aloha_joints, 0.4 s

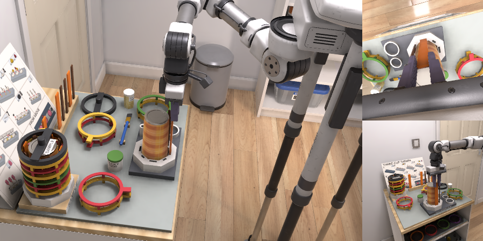R joints 50 100 -80 137 -74 90 -92, 530 110 217, -4 0 -100, -1 100 0, 21. Torso joints 668. Base. Camera 470 1077 1005, 3 -77 -64, -99 -11 8
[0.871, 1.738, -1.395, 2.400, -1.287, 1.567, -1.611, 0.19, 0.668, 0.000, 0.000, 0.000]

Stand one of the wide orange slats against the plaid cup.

[0.871, 1.726, -1.423, 2.407, -1.315, 1.555, -1.608, 0.00, 0.668, 0.000, 0.000, 0.000]
